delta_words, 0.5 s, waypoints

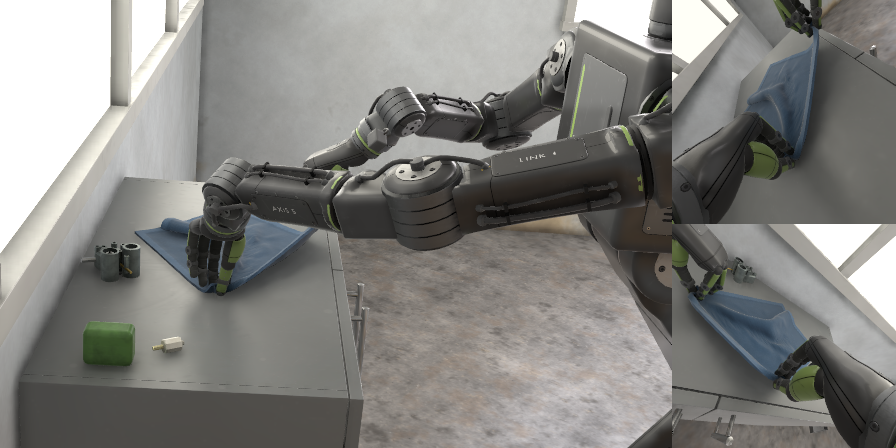R 20 523 1442, -6 100 1, -98 -6 20, 0, tips 16 39 125, 21 54 127, 6 53 125, -13 47 121, -27 49 109. L -119 577 1248, -8 100 5, 19 6 -98, 0, tips 14 -35 126, 22 -50 126, 3 -50 126, -13 -47 121, -27 -49 109. Camera 594, 3 35 94, 100 -9 0

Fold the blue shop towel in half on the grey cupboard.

R right 0t503538480i498476489m499489494r500500500l500500500 L left 5 up 51 away 3 tipaway 0t506459479i496523489m502513493r500500500l500500500
